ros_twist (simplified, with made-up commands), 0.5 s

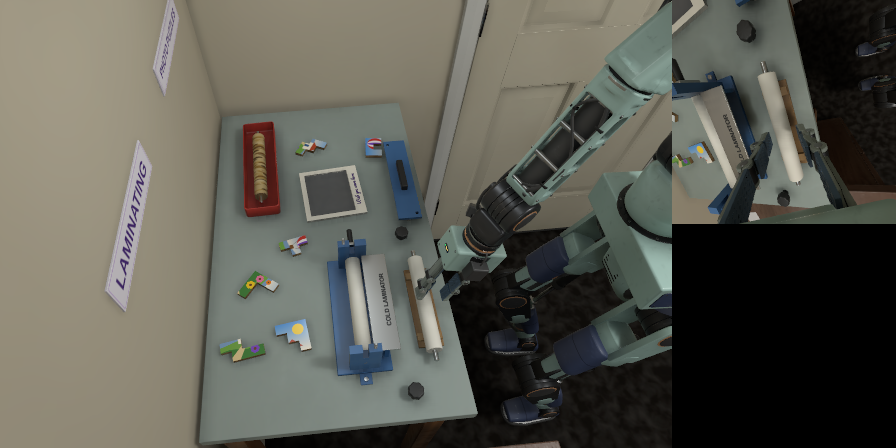R 454 81 71, 28 2 -96, -96 -4 -28, 44. Base. Camera 654 510 925, -1 -58 -82, -100 4 -2

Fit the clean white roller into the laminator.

twist: {linear: {x: 0.021, y: 0.002, z: -0.060}, angular: {x: -0.02, y: -0.01, z: 0.00}}
gripper: {position: 0.044}
cmd_vel: {linear: {x: 0.000, y: 0.000}, angular: {z: 0.000}}
